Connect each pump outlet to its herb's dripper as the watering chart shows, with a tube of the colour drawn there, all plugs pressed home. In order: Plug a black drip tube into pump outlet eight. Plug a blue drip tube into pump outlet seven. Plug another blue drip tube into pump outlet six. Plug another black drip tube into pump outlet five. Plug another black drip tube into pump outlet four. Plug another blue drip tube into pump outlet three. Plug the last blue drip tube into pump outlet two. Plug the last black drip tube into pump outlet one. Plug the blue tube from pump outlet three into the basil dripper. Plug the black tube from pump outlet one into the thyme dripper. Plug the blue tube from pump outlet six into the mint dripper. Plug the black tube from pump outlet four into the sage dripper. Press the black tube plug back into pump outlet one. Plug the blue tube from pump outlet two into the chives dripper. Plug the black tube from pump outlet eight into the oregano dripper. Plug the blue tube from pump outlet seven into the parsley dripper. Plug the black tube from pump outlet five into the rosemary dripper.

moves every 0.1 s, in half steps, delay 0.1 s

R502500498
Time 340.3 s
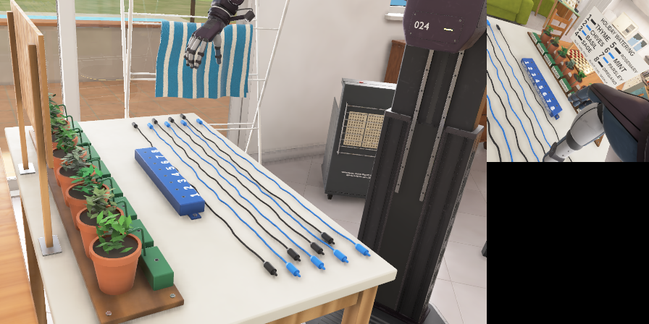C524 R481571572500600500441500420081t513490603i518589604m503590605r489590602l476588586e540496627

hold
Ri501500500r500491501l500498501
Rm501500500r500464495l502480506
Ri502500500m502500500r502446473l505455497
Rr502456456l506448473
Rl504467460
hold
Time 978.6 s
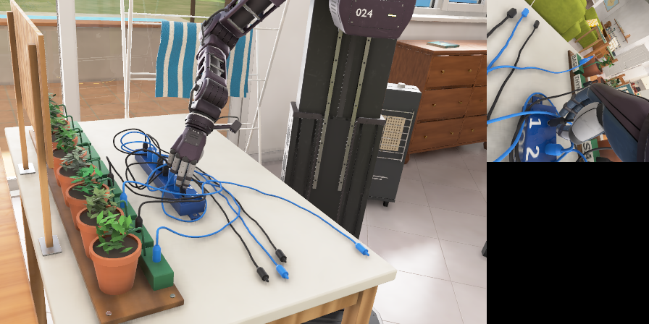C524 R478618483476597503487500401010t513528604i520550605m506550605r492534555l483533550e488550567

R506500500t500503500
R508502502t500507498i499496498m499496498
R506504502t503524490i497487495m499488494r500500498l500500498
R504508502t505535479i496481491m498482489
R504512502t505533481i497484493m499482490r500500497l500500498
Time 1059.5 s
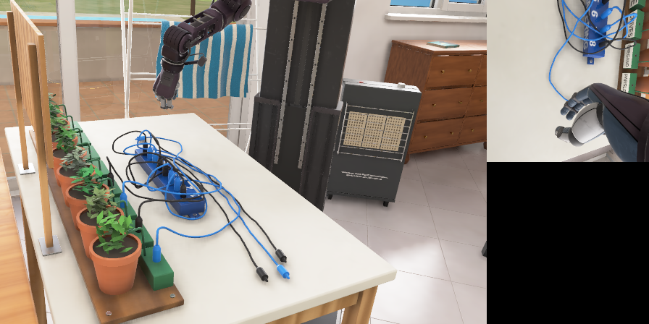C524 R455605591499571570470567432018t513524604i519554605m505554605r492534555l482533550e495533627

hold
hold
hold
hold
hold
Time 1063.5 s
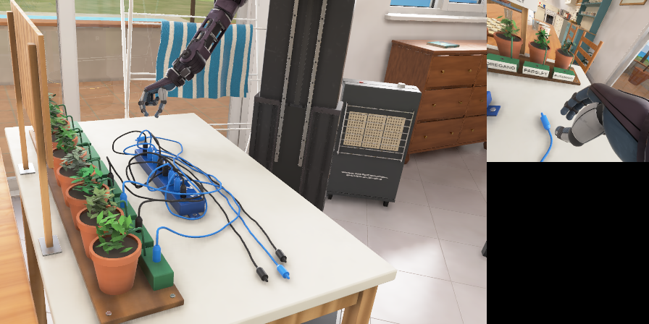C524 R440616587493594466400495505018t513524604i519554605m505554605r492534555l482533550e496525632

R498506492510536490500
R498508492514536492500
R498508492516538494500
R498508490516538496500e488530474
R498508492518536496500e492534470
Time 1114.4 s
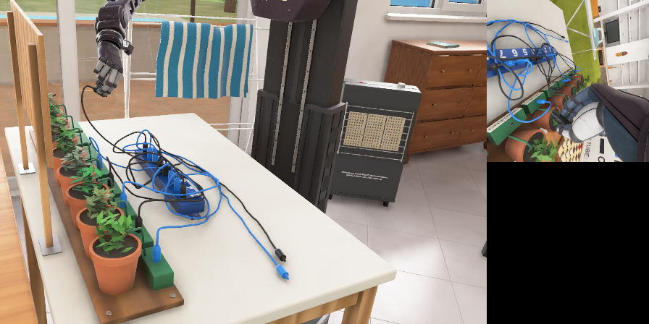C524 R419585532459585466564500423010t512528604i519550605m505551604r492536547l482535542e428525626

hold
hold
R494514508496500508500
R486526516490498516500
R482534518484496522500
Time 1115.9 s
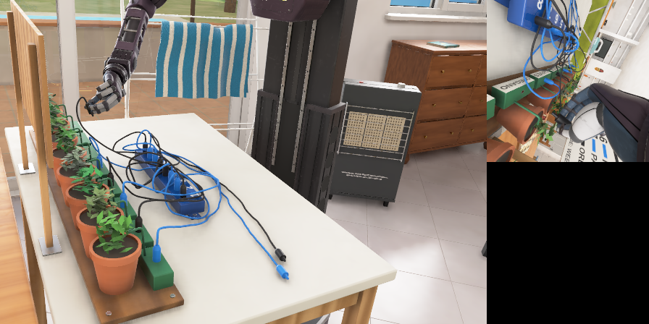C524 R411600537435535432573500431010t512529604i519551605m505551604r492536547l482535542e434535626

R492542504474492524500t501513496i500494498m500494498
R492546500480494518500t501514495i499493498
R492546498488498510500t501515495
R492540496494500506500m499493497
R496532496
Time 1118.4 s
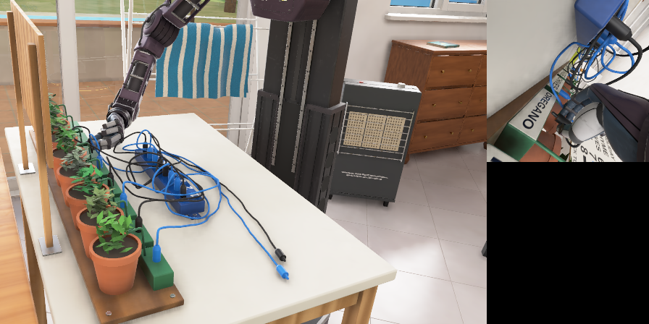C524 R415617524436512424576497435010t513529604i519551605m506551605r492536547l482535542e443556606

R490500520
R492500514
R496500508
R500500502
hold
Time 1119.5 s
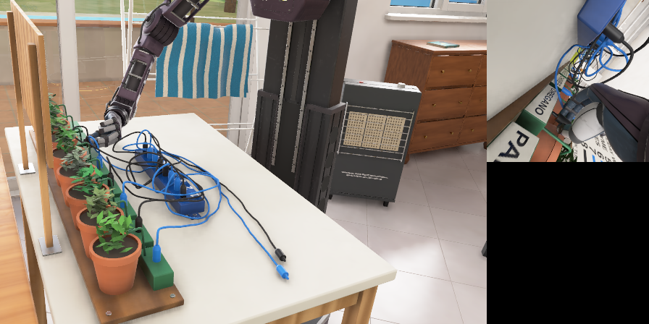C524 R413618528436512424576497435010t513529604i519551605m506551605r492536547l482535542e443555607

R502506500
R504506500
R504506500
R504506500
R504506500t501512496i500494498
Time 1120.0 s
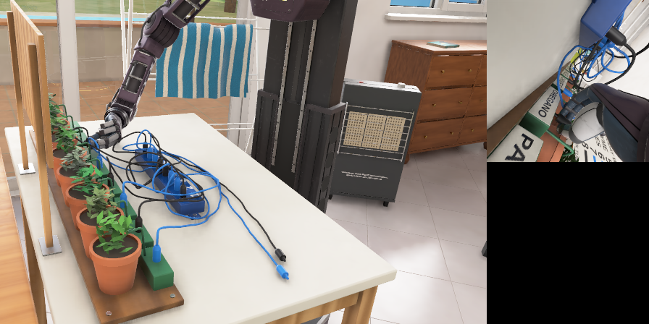C524 R413619528436512424576497435010t512529604i519551605m506551605r492536547l482535542e444557605

R504506500t502513496m499494498
R502508500t502515495i499493497m499493497
Rt503516495
Ri499493498
R502504500
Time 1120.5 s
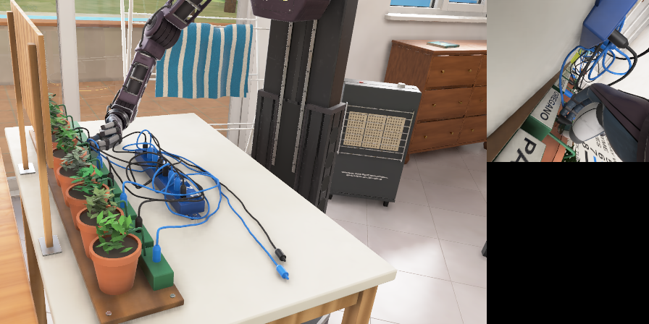C524 R413620528436512424576497435009t511529604i519551605m505551605r492536547l482535542e444557605

hold
hold
R502504500502500500500t503514496
R504504500504500498500t503512496i499494498m500494498
R504504502
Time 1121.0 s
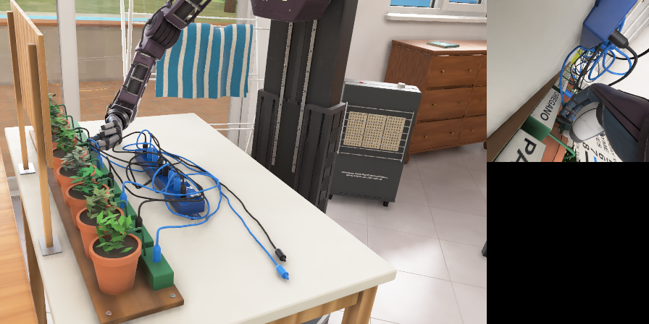C524 R413620528436512424576497435009t511529604i520550605m505551605r492536547l482535542e444557605

R502506502t503510497i499495499m500495499
R502506502502500498500t503508498i500496499
R502506500504498498500t502507498i500496499m500496499l500500501
Rt503506499i500497499r500499501
Rt503505499m500497499r500499502l500499502
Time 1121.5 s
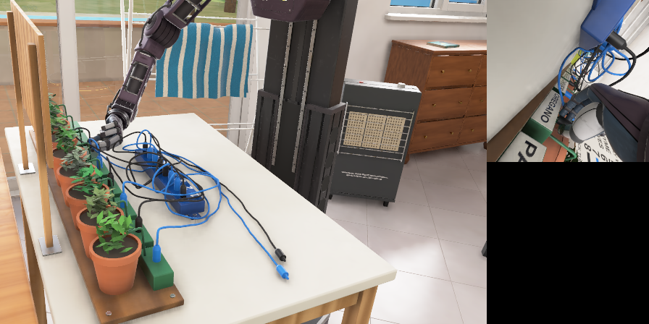C524 R414621528436515424576497435010t510528604i520550605m505551606r492536547l482535543e444557605

Rt503504499i500498499r500499503l501499502
Rm500498499r500499503l501499503
Rt503504499i500499500r500499503
Rt502503499m500499499
R500500500t502500500i500501500m500501500r500500502l500500501
R500498500t502497500i500503500m500503500r500500503l500499503
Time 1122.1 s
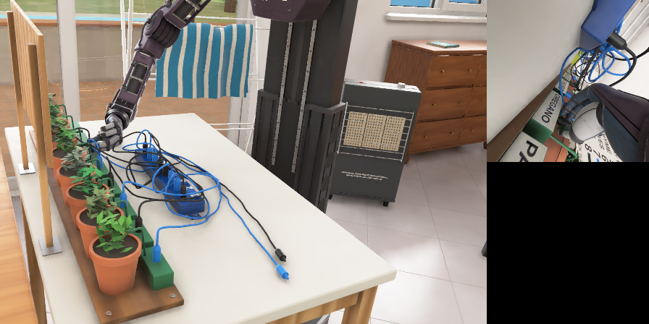C524 R413621528437515424576497436011t511527605i520551605m505551605r492534551l482534546e444557605

Rt502497500i500504500m500503500r500499504l500499504
R502496498506504494500t501497500i500504500m500503500r500499502l500499502
R502492496516510486500r500500501l500500501
R502486498524514478500i500502500
R502484498528516474500i500501500
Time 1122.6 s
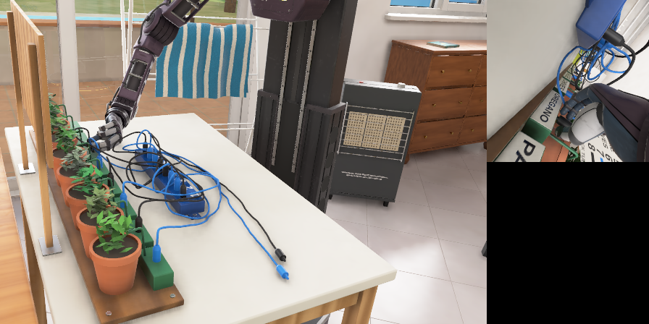C524 R413621528435522427574497433019t513524605i520555605m505555605r492533555l482532550e442554608

R502484498528516474500i500499500
R502486496526516472500i500499500
R502486494524516472500
R502486494524516472500
R502484496524516470500
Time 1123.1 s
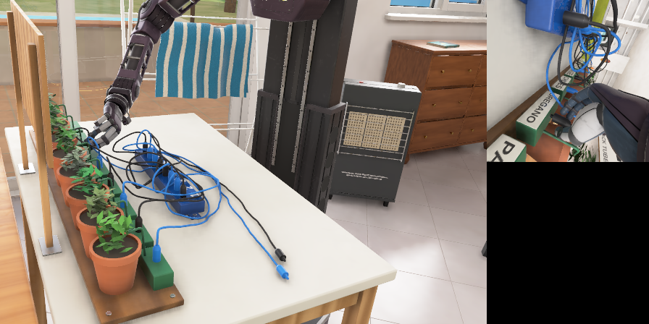C524 R413618528435552445563498423019t513524605i520555605m505555605r492534555l482533550e438548616

R500486496524514470500
R500486496522516470500
R500486496520516468500
R500490496520516468500e502506490
R498492494520516468500
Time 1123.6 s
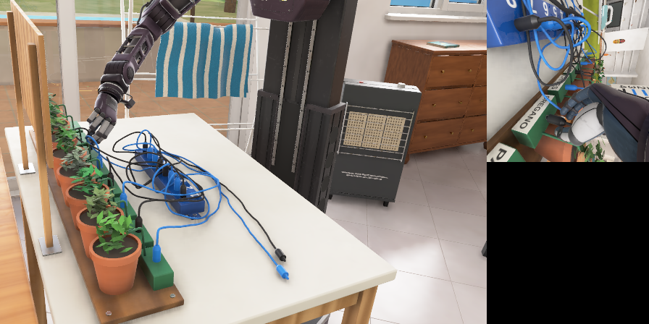C524 R413615528448579468551499414019t513524605i520555605m505555605r492534555l482533550e440549617

R498494494518518468500
R496494494516518466500
R498496496514516468500
R500498498512512476500
R500498498508506486500
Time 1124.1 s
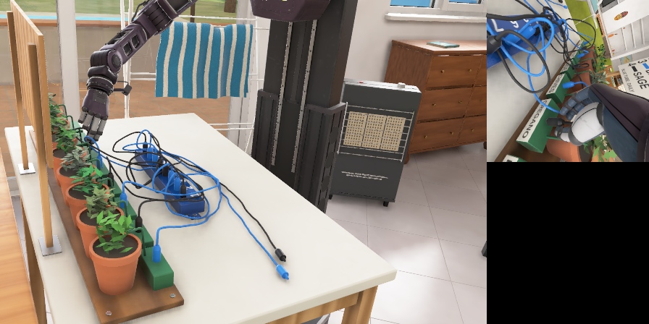C524 R413615528469594487538499407019t513524605i520555605m505555605r492534555l482533550e438549611

hold
R502500500500500498500
R502500500
hold
Rt500505500i500495500m500495500
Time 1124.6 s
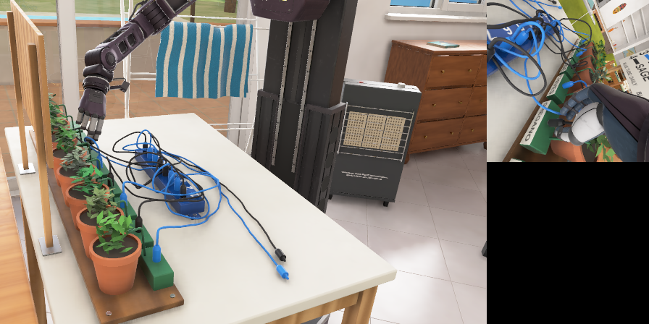C524 R413615528473596489536500407019t513524605i520555605m505555605r492534555l482533550e437549610

R500498502
R500498504t500505500i500495500m500494500
R500500504t500502500i500499500m500499500
Rt501512496i499494498m500494497r500500499l500500499
Rt502521492i498490496m499490495r500500498l500500498
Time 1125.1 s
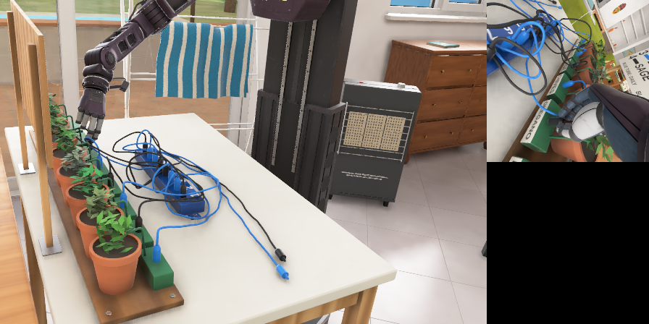C524 R412615528473596489536499407008t513529605i520550605m505550605r492534555l482533550e437548611

R504500498t501513495i499493498m500493497r500500497
R506502498t500504498i500498499m500498499l501501498
R506506498t500503499
R504510500i499497499m500499500
R504514502
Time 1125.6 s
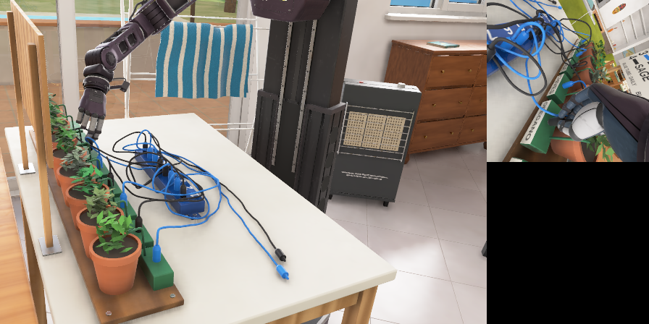C524 R413615528473596489536499407002t514533603i520548605m505546604r492534552l482533547e437548611

R502516502
R502518504
R504518502
R506518500
hold
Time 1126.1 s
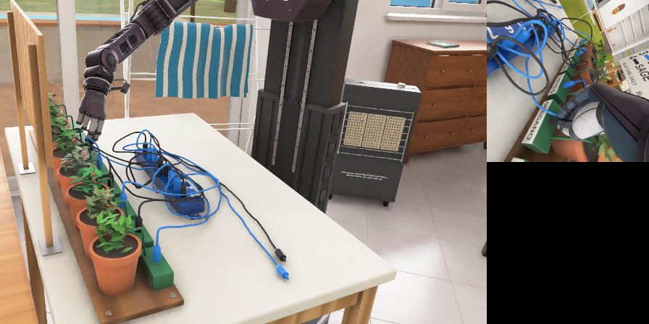C524 R413616528472595488536499407002t513532604i520547605m505547604r492534552l483534547e438549611

R502516498
hold
R502510502
hold
hold
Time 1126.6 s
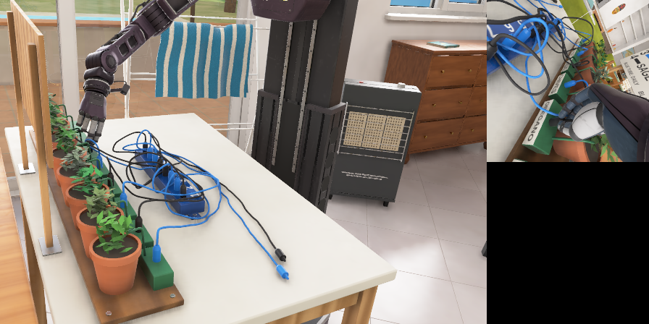C524 R413616528472595488536499407002t513533603i520548605m505547604r492534552l483534547e438549610

R502506500t500503499i500498500r500500501l500500501
R502502500t500498500i500502500m501503500
R502500500t500493501i500506501m501506501r500500502l500499502
R506496500t500491501i500507500m500507501l500499502
R518484504m500506501r500500502
R532470512502502498500i500503500
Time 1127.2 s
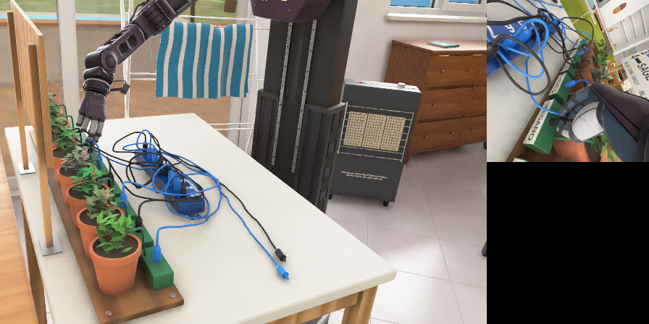C524 R413616528473596489536499407015t513526604i520554605m505553605r492534554l482533549e438549611

R536456522506510492500i500501500m500501500
R530444528510518484500
R512438530514522478500
R494438530518524476500
R484442528520526476500
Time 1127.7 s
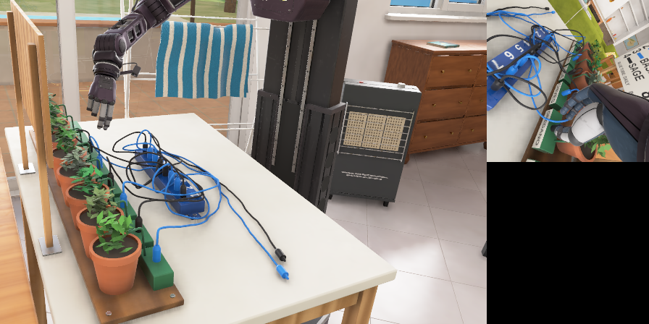C524 R419605534481598497526503404019t513524604i520555605m505555605r492534555l482533550e436543618

R482450524520528478500
R484456524520528480500
R486464524522530480500
R490470524522530484500
R494478524522532486500
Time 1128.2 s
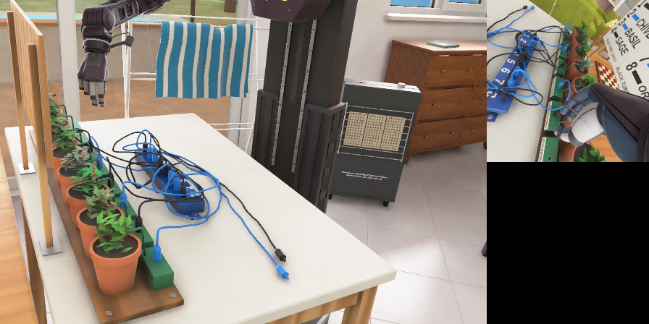C524 R415592542504598519502519402019t513524604i520555605m505555605r492534555l482533550e430535619

R498482526520532490500
R502486526520534492500
R504490524518534496500
R506492522516536498500e494482508
R510494524514536502500e492472512
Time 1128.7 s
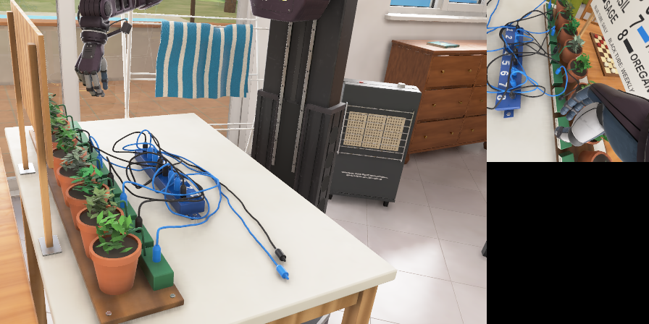C524 R415589548517594531478534408019t513524604i520555605m505555605r492534555l482533550e429532620

R512496524512538506500
R514500524510538508500
R514502524506538510500
R514500524502536514500
R516502524500536516500
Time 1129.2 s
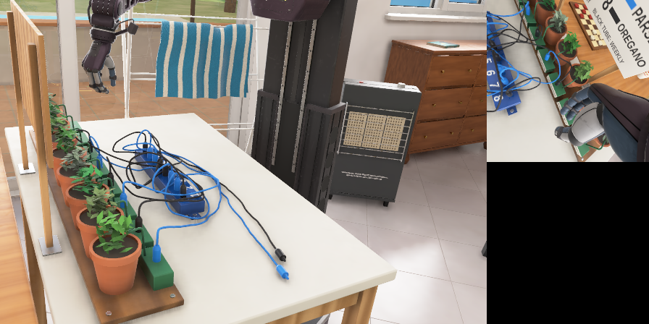C524 R418588555523592532446539426019t513524604i520555605m505555605r492534555l482533550e429526625

R516502522498536516500
R516502522496536516500
R516502522492536516500
R516504522490536516500
R514504524490534516500
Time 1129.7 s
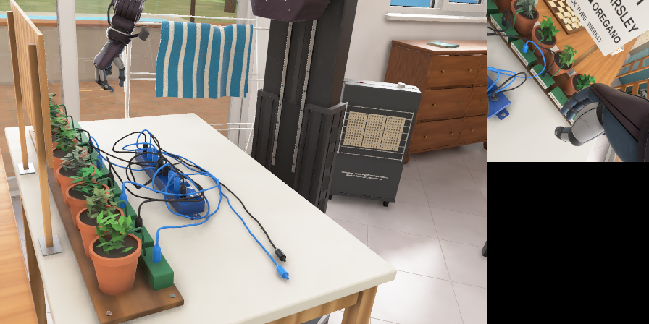C524 R421589561518596521421527446019t513524604i520555605m505555605r492534555l482533550e431523631

R512504524488534518500
R510502526486534518500
R508500528484534516500
R508500530484532516500
R506500534484532516500
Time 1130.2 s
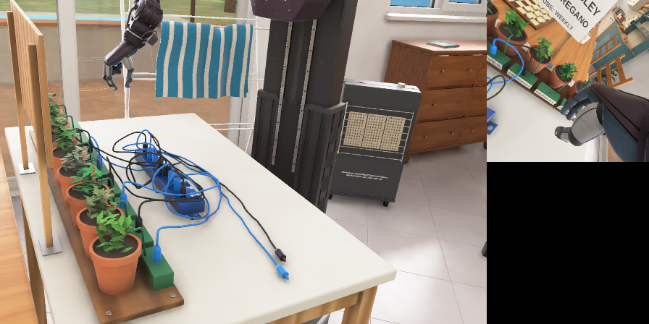C524 R423590567508600505405509470019t513524604i520555605m505555605r492534555l482533550e432520636

R504500536482532514500
R504500538482530514500
R504500534484526512500
R504500526486520508500
R502500514492512504500
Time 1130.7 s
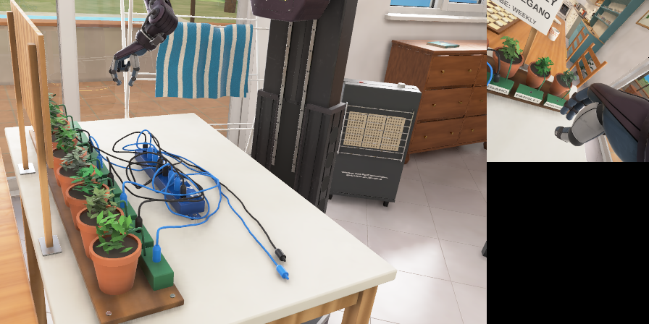C524 R424590576496599490400495494019t513524604i520555605m505555605r492534555l482533550e433514639

R502500504
R502500500
hold
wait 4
R500502498
hold
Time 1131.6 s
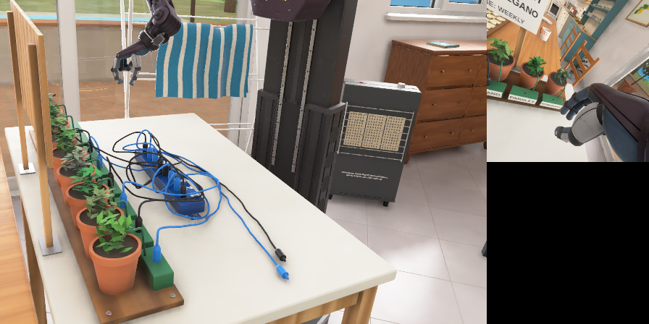C524 R424590577494599488400494497019t513524604i520555605m505555605r492534555l482533550e433514639

hold
hold
B500503502
B500511507
R504498496 B499522514
B498534522
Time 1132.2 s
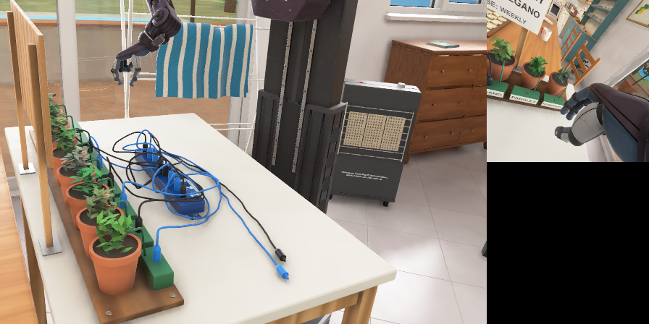C524 R426590575495599487400494496019t513524604i520555605m505555605r492534555l482533550e436514634

B497544528
B496552533
B496559538
B496563541
B495565542
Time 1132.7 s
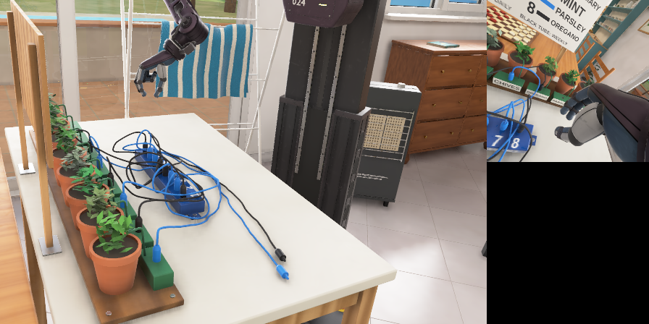C524 R452590547496599487401494484019t513524604i520555605m505555605r492534555l482533550e456514606

B495564541
B496561539
B496557537
B496550532
B497541527
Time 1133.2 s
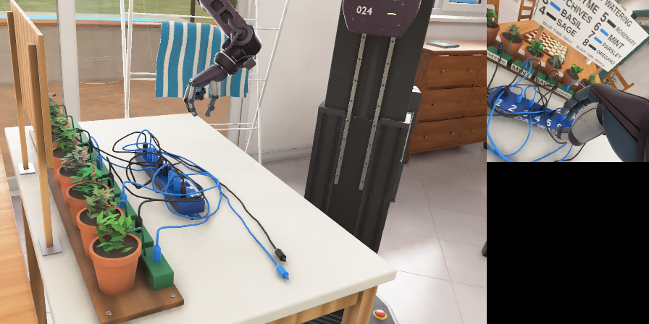C524 R485590520498599487405494471019t513524604i520555605m505555605r492534555l482533550e477514582

B499530520
B499519513
B500507505
hold
hold
